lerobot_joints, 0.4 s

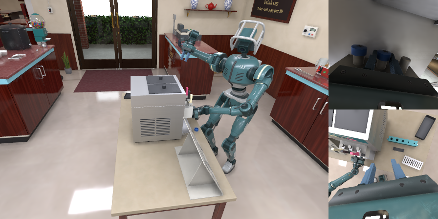R joints 117 66 -71 113 98 -111 53, 402 -311 496, 42 -4 -91, -9 -100 1, 45. L joints 55 10 -96 77 -43 -44 -70, 577 -103 130, 86 -50 -11, 50 87 0, 34. Torso joints 362. Base. Camera 1510 797 944, -55 -66 -52, -78 62 3
{"right_j1.pos": 117.3, "right_j2.pos": 65.6, "right_j3.pos": -71.0, "right_j4.pos": 113.3, "right_j5.pos": 98.0, "right_j6.pos": -110.9, "right_j7.pos": 53.4, "right_grip.pos": 41, "left_j1.pos": 54.7, "left_j2.pos": 10.5, "left_j3.pos": -96.0, "left_j4.pos": 76.6, "left_j5.pos": -43.0, "left_j6.pos": -44.0, "left_j7.pos": -69.7, "left_grip.pos": 31, "t1.pos": 362.1, "forward.pos": 0.0, "left.pos": 0.0, "turn_left.pos": 0.0}

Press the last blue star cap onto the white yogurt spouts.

{"right_j1.pos": 117.3, "right_j2.pos": 65.7, "right_j3.pos": -71.0, "right_j4.pos": 113.4, "right_j5.pos": 98.0, "right_j6.pos": -110.9, "right_j7.pos": 53.4, "right_grip.pos": 41, "left_j1.pos": 54.0, "left_j2.pos": 10.0, "left_j3.pos": -95.8, "left_j4.pos": 75.7, "left_j5.pos": -44.7, "left_j6.pos": -44.5, "left_j7.pos": -68.5, "left_grip.pos": 42, "t1.pos": 362.2, "forward.pos": 0.2, "left.pos": -0.1, "turn_left.pos": 0.0}
